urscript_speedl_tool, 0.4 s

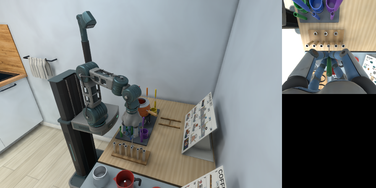R -49 613 628, -3 100 0, 45 2 -89, 6, tips 0 -12 157, 13 0 157, 0 13 157, -12 0 157. Base. Camera 1671, 0 49 87, 100 0 0

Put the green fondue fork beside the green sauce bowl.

speedl(in_tool([-0.009, -0.017, -0.166, -0.03, 0.04, 0.00]), a=5)
rq_move(255)
set_thumb([0.000, 0.000, 0.000])
set_index([0.000, 0.000, 0.000])
set_middle([0.000, 0.000, 0.000])
set_ring([0.000, 0.000, 0.000])
set_base([0.000, 0.000, 0.000])
